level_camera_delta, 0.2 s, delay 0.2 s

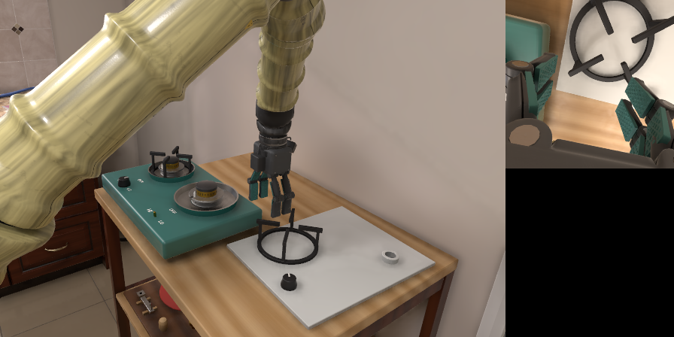R 55 468 864, 0 100 0, 54 0 -84, 83. Camera 602, 1 40 91, 100 -3 0

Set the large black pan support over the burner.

R529504479499499499500
